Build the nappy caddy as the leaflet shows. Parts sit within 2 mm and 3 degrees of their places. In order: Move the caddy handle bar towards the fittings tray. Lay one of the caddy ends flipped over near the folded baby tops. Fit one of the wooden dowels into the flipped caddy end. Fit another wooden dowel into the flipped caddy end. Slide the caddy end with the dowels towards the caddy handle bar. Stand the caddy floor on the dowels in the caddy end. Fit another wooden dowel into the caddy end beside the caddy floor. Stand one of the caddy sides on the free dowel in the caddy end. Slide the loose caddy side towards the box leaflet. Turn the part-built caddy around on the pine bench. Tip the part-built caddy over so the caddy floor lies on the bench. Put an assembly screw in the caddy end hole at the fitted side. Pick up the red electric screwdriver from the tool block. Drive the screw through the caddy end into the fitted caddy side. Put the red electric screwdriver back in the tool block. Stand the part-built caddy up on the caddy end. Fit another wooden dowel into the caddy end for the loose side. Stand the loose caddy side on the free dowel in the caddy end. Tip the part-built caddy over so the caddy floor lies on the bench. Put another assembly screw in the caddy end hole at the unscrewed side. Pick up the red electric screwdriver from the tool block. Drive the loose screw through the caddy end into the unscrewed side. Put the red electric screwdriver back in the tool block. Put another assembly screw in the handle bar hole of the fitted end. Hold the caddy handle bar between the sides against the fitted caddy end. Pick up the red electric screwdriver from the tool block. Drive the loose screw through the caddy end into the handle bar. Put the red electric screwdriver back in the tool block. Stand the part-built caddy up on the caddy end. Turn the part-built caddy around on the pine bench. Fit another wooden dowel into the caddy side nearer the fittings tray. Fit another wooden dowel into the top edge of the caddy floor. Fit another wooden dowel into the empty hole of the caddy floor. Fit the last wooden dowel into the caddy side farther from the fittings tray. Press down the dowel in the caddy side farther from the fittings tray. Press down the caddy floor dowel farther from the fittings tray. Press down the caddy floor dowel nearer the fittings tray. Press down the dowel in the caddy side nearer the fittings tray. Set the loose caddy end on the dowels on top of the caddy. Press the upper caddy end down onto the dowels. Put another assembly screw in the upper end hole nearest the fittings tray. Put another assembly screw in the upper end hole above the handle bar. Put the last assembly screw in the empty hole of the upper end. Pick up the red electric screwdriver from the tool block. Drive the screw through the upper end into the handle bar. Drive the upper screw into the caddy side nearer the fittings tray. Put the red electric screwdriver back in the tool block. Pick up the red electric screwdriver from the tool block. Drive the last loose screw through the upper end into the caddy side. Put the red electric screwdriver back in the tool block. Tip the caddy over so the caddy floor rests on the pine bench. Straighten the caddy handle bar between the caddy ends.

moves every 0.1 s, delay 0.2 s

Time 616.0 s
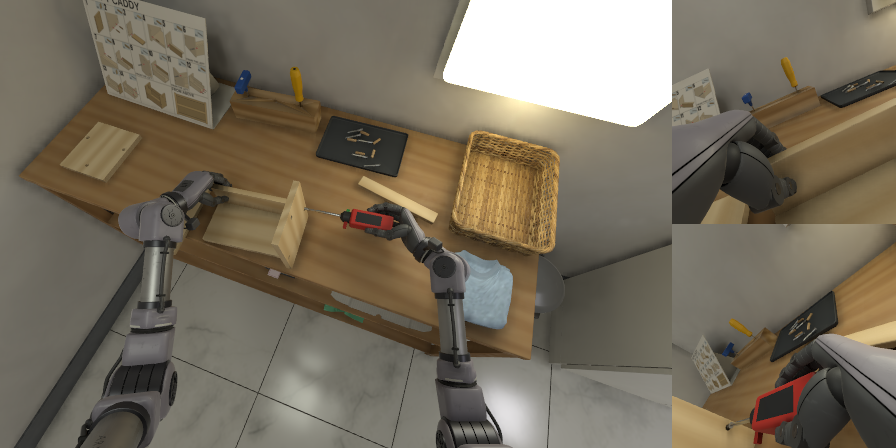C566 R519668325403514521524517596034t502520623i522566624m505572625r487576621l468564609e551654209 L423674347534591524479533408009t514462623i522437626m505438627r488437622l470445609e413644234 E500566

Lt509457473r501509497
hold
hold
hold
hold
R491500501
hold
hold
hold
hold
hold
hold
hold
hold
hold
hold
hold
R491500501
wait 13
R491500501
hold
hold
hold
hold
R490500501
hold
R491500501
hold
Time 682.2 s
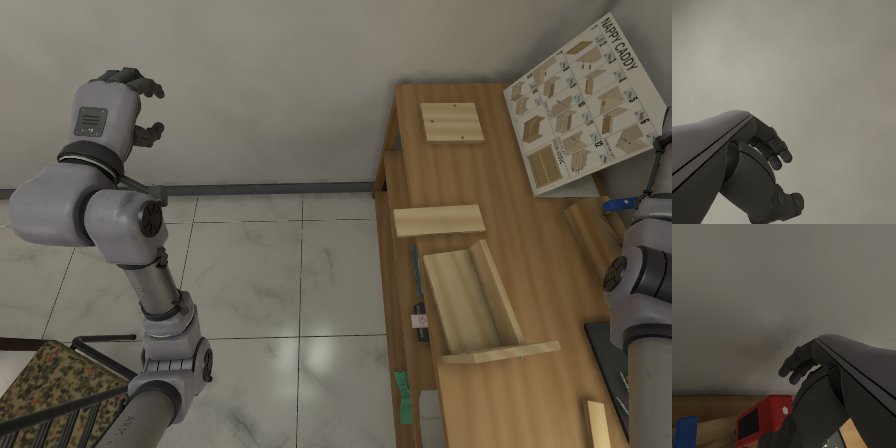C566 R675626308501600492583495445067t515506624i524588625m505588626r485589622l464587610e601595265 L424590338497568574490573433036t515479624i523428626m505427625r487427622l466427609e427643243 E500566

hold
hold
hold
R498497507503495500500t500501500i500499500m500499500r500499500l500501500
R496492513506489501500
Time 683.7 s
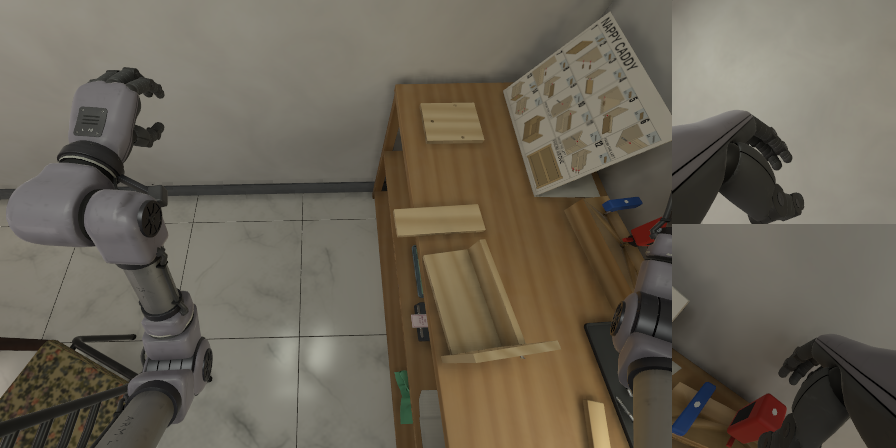C566 R672622308500599488600500501066t515506624i524587625m505588626r486588622l463588609e609608250 L424590338497568574490573433036t515479624i523428626m505427625r487427622l466427609e427643243 E500566

hold
R500500500
R500502500
R501511500500502500500
R501521500499503501500
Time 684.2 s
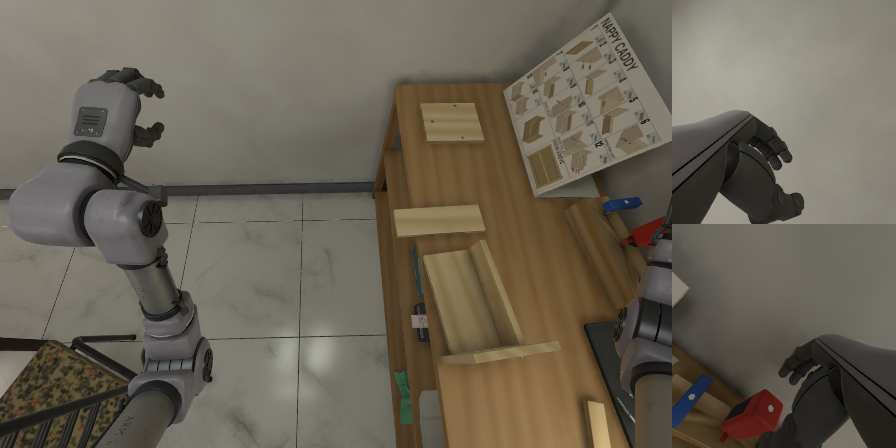C566 R672622307500599486600500502066t515506624i524587625m505588626r486588622l463588609e609609249 L424590338497568574490573433036t515479624i523428626m505427625r487427622l466427609e427643243 E500566

R501530500499503501500
R501535501500503501500
R501535500
R501531500
R500524500
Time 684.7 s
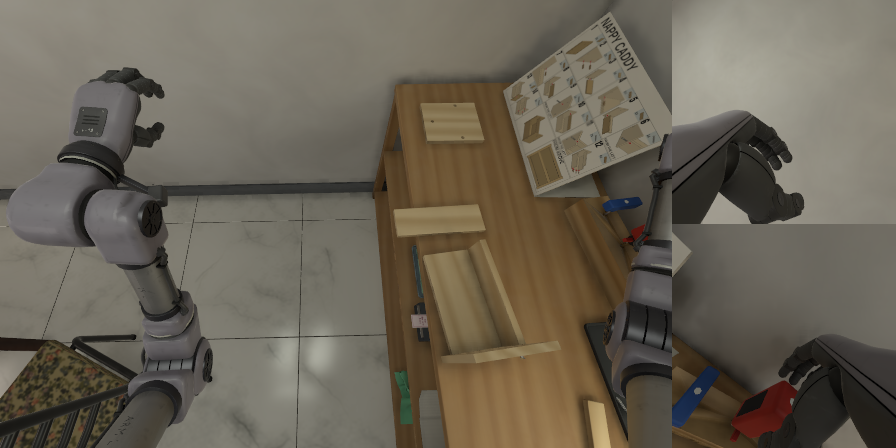C566 R673637307498599485600501497066t515506624i524587625m505588626r486588622l463588609e607613248 L424590338497568574490573433036t515479624i523428626m505427625r487427622l466427609e427643243 E500566

R500518500
R500510500
hold
hold
hold
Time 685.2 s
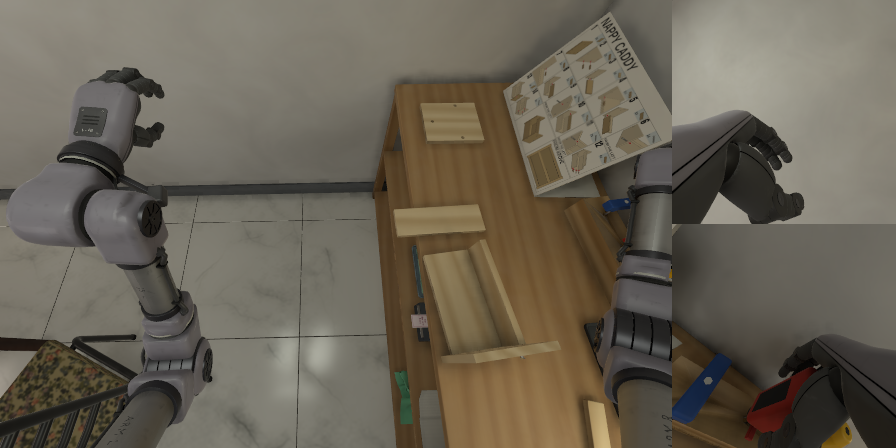C566 R673645307498599486600501497066t515506624i524587625m505588626r486588622l463588609e606615247 L424590338497568574490573433036t515479624i523428626m505427625r487427622l466427609e427643243 E500566

Rt500504500i500496500m500496500r500496500l501497500
Rt500506500i500495500m500495500r500495500l501496500
Ri500495500m500495500r500495500l501496500
Rt500505500i500495500m500495500r500495500l501496500
Rt500504500i500495500m500495500r500495500l501496500
Rt500504500i500495500m500495500r500495500l501496500
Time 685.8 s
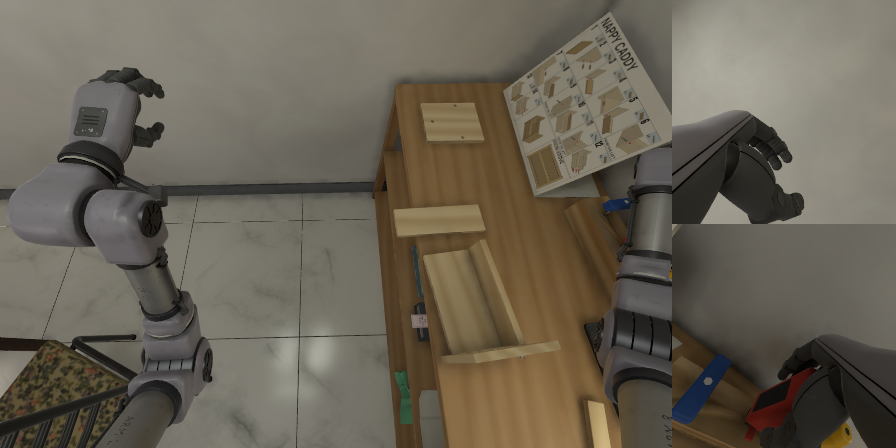C566 R673645307498599486600501497055t515512624i524582625m505582626r486582622l464583610e606615247 L424590338497568574490573433036t515479624i523428626m505427625r487427622l466427609e427643243 E500566

Rt500504500i500495500m500494500r500495500l501496500
Rt500504500i500495500m500494500r500495500l501496500
Rt500504500i500495500m500494500r500495500l501496500
Rt500504500i500495500m500494500r500495500l501496500
Rt500504500i500495500m500494500r500495500l501496500
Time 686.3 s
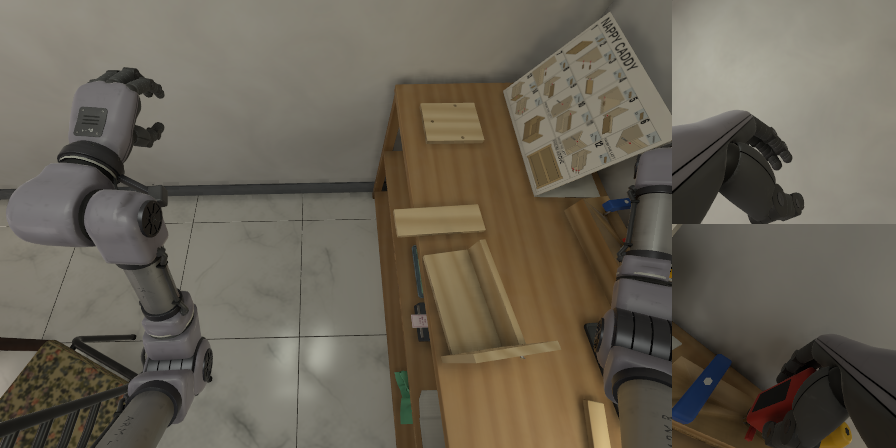C566 R673645307498599486600501497041t515518624i523574625m505574626r487575622l466576610e606615247 L424590338497568574490573433036t515479624i523428626m505427625r487427622l466427609e427643243 E500566

Rt500501500i500499500m500499499r500495500l501496500
Rt501519496i499492498m500495498r500495500l501494500
Rt503538488i499483495m500491496r500496499l501495500
Rt505550478i498476491m500487495r500493498
Rt505547479m500486495
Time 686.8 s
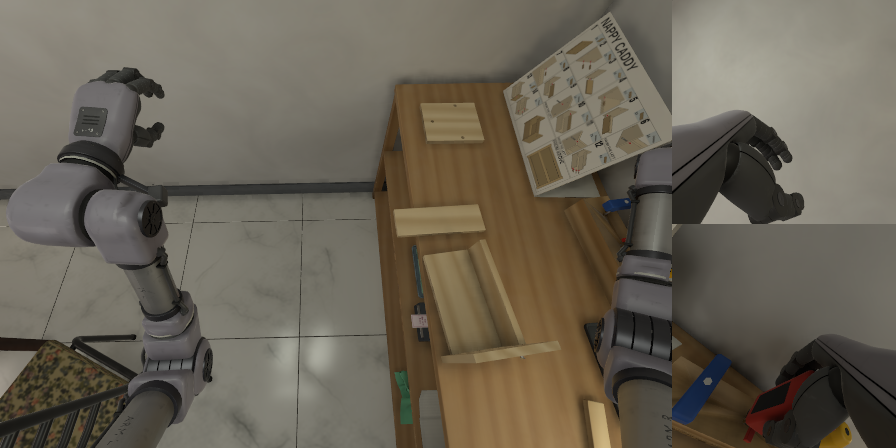C566 R673645307498599486600501497037t515519624i523571625m505571625r487571622l467569610e606615247 L424590338497568574490573433036t515479624i523428626m505427625r487427622l466427609e427643243 E500566

Rt506548479i498473491m500484495l501497500
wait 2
Rt506547478
hold
R500494500
R500484500
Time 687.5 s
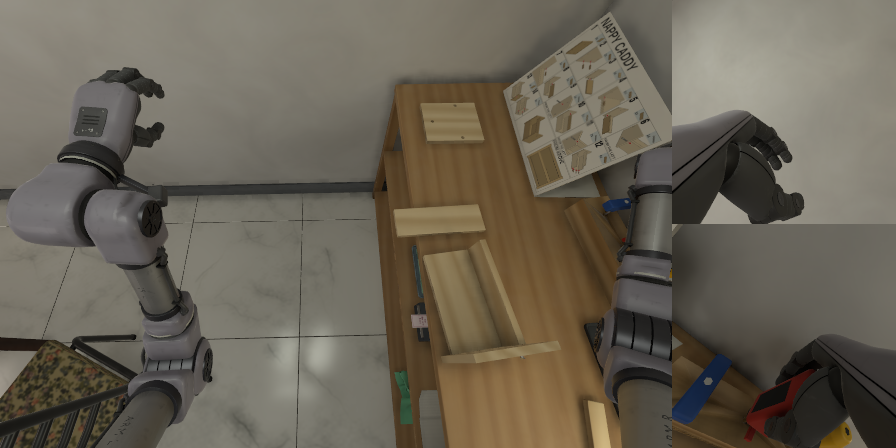C566 R673645307498599486600501497035t515521624i523571625m505571626r487571622l468565610e606615247 L424590338497568574490573433036t515479624i523428626m505427625r487427622l466427609e427643243 E500566

R500472501
R501463501
R501463501
R501465500
R500472500499500500500
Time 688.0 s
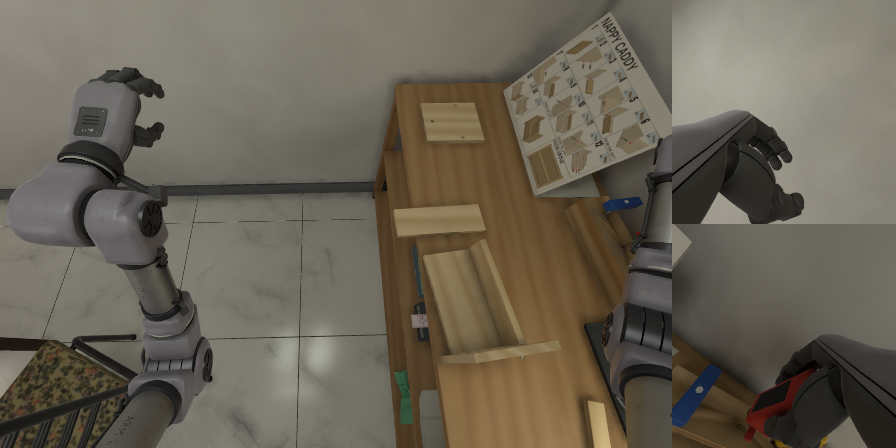C566 R673632307499599486600501497035t515521624i523571625m505571626r487571622l468565610e607611249 L424590338497568574490573433036t515479624i523428626m505427625r487427622l466427609e427643243 E500566

R500477500
R500485501
hold
hold
hold
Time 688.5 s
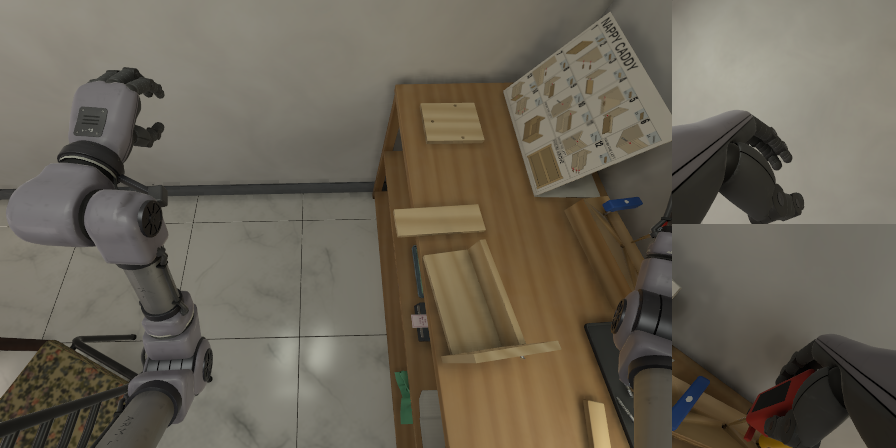C566 R673622307499599485600501497035t515521624i523571625m505571626r487571622l468565610e608607252 L424590338497568574490573433036t515479624i523428626m505427625r487427622l466427609e427643243 E500566

hold
R500488500501493503500
R499475500501484505500
R499463500501476506500
R497460500501472506500
R493458499501470505500
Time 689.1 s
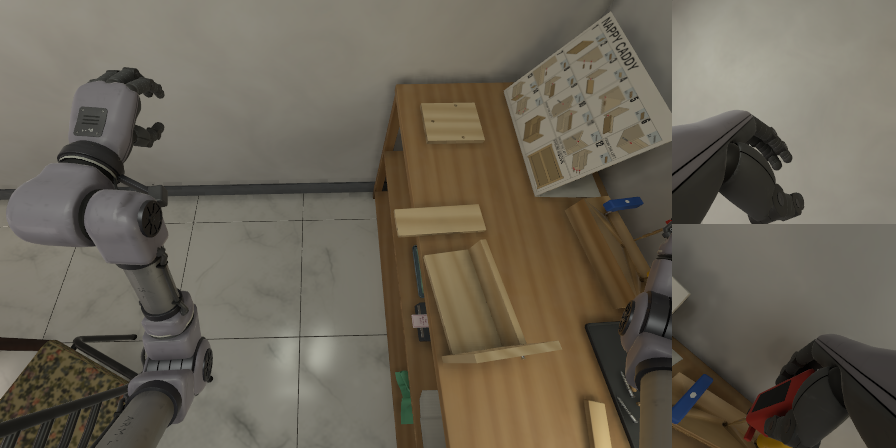C566 R672616307496599486599505512035t515521624i523571625m505571626r487571622l468565610e612604250 L424590338497568574490573433036t515479624i523428626m505427625r487427622l466427609e427643243 E500566

R490460498501469503500
R487461497501468501500
R484464496501469500500
R480466496500470499500
R476468496500469499500
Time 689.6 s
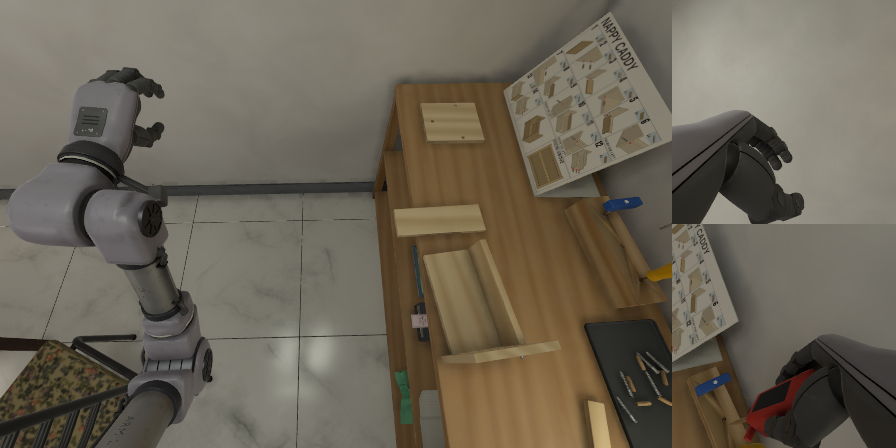C566 R668596307499599485579510561035t515521624i523571625m505571626r487571622l468565610e621597242 L424590338497568574490573433036t515479624i523428626m505427625r487427622l466427609e427643243 E500566

R472473497500469498500
R466478496500469498500
R457487498499470500500
R448495500499471503500
R442508504500478507500
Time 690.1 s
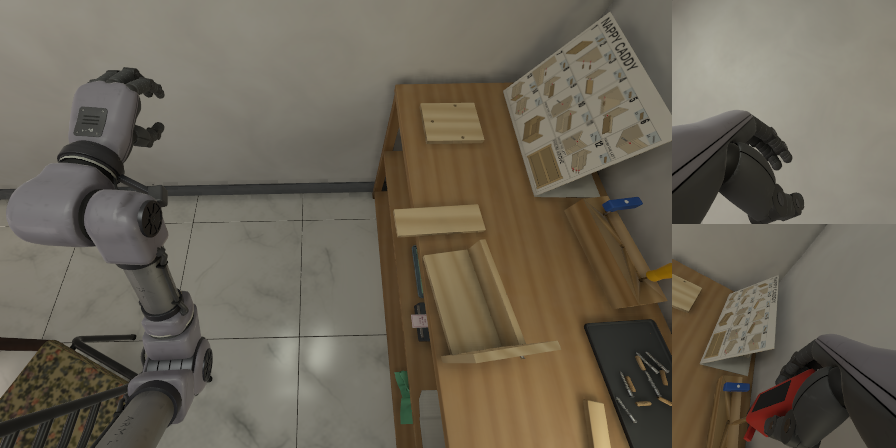C566 R654583305511599487536508593035t515521624i523571625m505571626r487571622l468565610e627591233 L424590338497568574490573433036t515479624i523428626m505427625r487427622l466427609e427643243 E500566

R442519506500486512500
R445528508499494515500
R447534511499500518500
R450537512499505520500
R451539512499508521500
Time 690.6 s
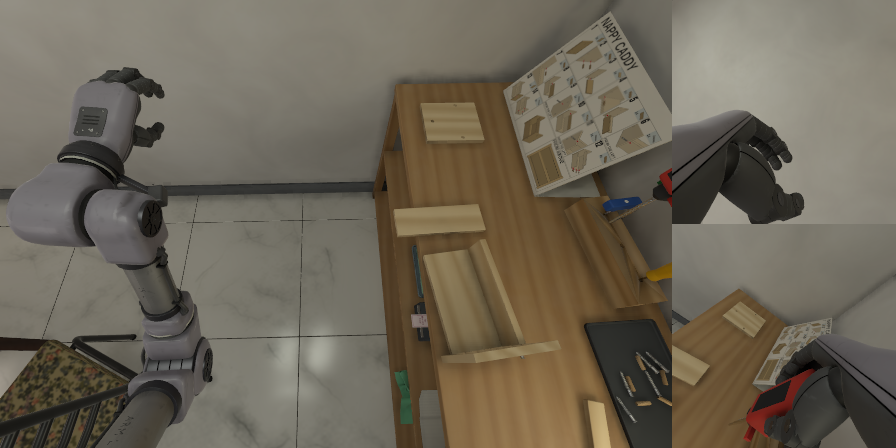C566 R625591308498599488507512599035t515521624i523571625m505571626r487571622l468565610e628594228 L424590338497568574490573432036t515479624i523428626m505427625r487427622l466427609e427643244 E500566

R451540512499511522500
R451540512499512523500
R450540510498513524500
R451539508499514524500
R448538505499514525500
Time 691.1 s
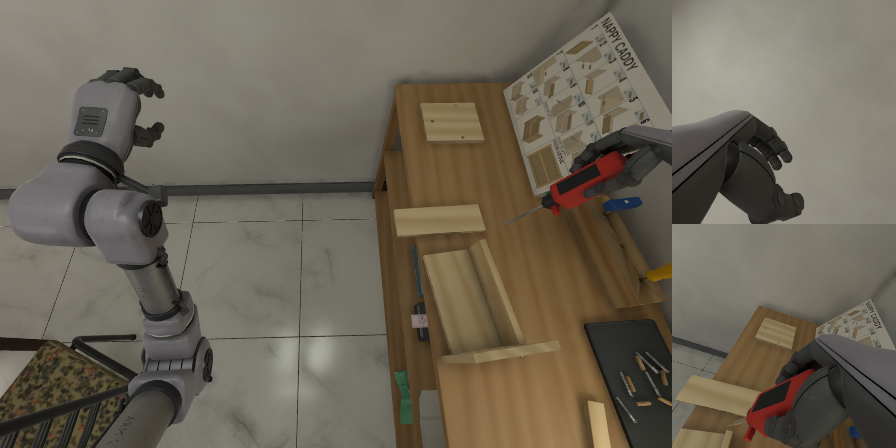C566 R599611314461592491516517597035t515521624i523571625m505571626r487571622l468565610e623608225 L424590338497568574490573432036t515479624i523428626m505427625r487427622l466427609e427643244 E500566

R447534502500513526500
R445529498501512527500
R443523494503512528500
R442513488506511529500
R443504483509509529500
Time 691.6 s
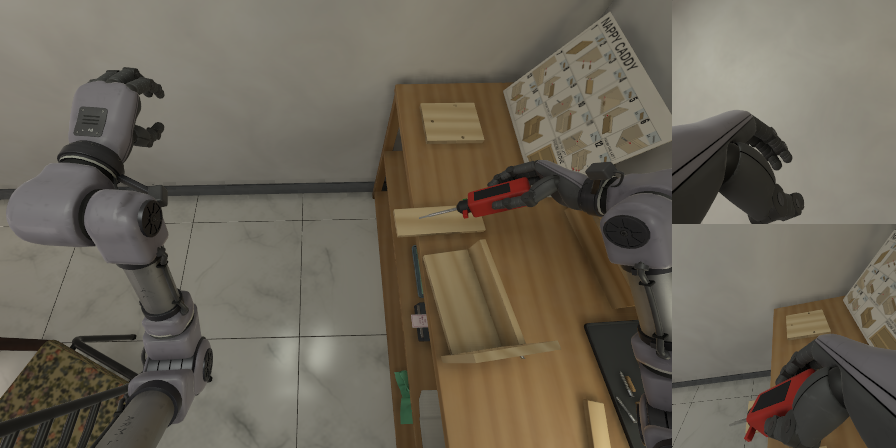C566 R570627316424565504528527592035t515521624i523571625m505571626r487571622l468565610e612627215 L424590338497568574490573433036t515479624i523428626m505427625r487427622l466427609e427643243 E500566

R451492479512506525500
R461484479513505521500
R473480482512504516500
R483483486509503511500
R492489492505501505500
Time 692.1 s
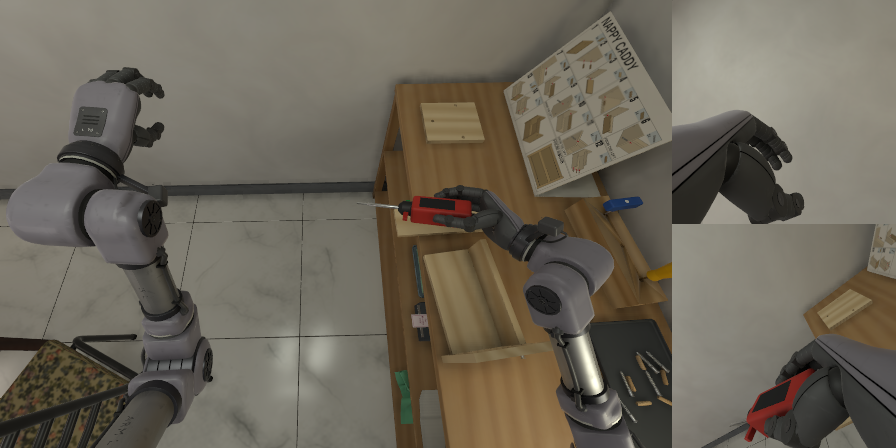C566 R544624308406524523529522593035t515521624i523571625m505571626r487571622l468565610e593643198 L424590338497568574490573432036t515479624i523428626m505427625r487427622l466427609e427643244 E500566

R497496497502500502500
hold
R500500501
hold
hold
